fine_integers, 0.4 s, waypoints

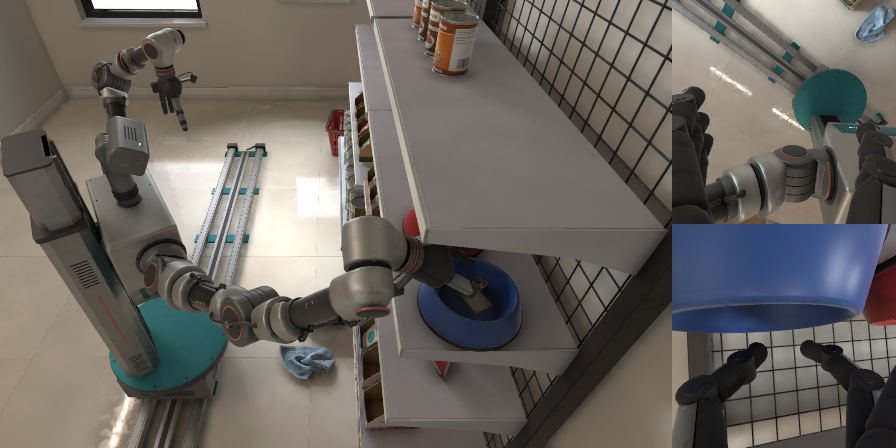R 520 -805 1082, 83 -25 -50, 29 96 0, 28, tips 0 -24 145, 23 103 129, 0 22 146, -23 103 129. L 290 300 949, 0 0 -100, 0 -100 0, 126, tips 0 76 145, 23 -74 147, 0 -74 147, -23 -74 147. Base. Camera 52 -1088 1633, 40 63 -67, 85 -53 1
51990,-80484,108215,3095,20759,-1764,2847,0,-2403,14491,2303,10260,12920,0,2214,14632,-2303,10258,12923,29001,30013,94914,31403,8,3,12610,0,7573,14487,2303,-7404,14656,0,-7404,14655,-2303,-7405,14655,0,0,0

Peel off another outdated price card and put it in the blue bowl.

42495,-76464,109618,3060,20797,-1509,2909,0,-2446,14485,2303,10269,12947,0,2240,14627,-2303,10266,12949,28977,29988,94931,31404,5,9,12610,0,7573,14487,2303,-7404,14655,0,-7404,14655,-2303,-7405,14655,6,6,1
